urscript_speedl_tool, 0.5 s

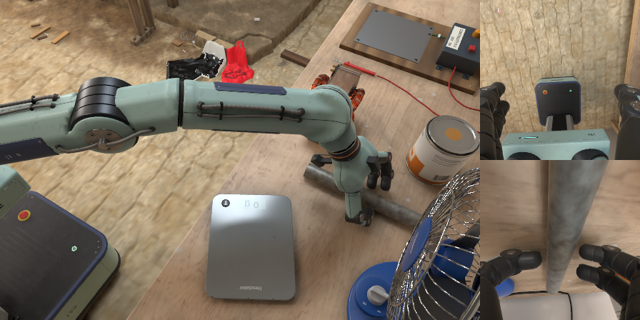R 285 717 379, 52 84 -15, 45 -12 88, 47, tips 0 -35 159, 15 34 160, -15 34 160. L -521 507 869, 0 100 0, 86 0 -51, 152, tips 0 92 177, 15 -91 178, -15 -91 178. Camera 734, 0 83 56, 100 0 0

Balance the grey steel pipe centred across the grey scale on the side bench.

speedl(in_tool([0.008, -0.004, 0.013, 0.00, 0.02, 0.00]), a=5) # right
rq_move(177) # right
set_thumb([0.000, 0.000, 0.000]) # right
set_index([0.000, 0.000, 0.000]) # right
set_middle([0.000, 0.000, 0.000]) # right
speedl(in_tool([0.000, 0.000, 0.000, 0.00, 0.00, 0.00]), a=5) # left
rq_move(0) # left
set_thumb([0.000, 0.000, 0.000]) # left
set_index([0.000, 0.000, 0.000]) # left
set_middle([0.000, 0.000, 0.000]) # left
